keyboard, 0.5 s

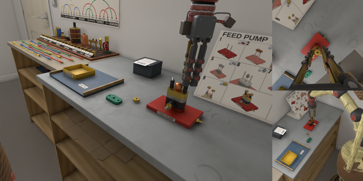R 175 189 490, 0 100 0, 5 -1 -100, 32. Camera 1194, 3 45 89, 100 -6 0

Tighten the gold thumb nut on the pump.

> w1 e19 x20
